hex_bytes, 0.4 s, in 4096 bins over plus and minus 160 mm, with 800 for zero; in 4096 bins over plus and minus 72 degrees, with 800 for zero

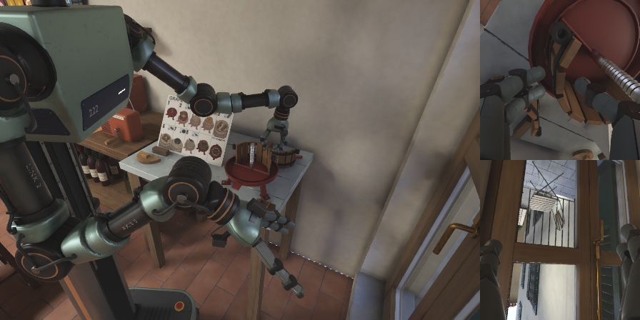R 102 405 320, 78 62 -9, 5 8 100, 126, tips 0 -75 146, 12 74 147, -12 74 147. L 143 548 977, -18 98 6, -96 -17 -21, 32, tips 0 25 145, 12 -24 146, -12 -24 146. Base. Camera 730, 1 53 85, 100 -2 0

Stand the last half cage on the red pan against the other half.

8007FC80380080080000080080080080080080080080080074482958E84482D763BDA800800800800800800800800800800800800
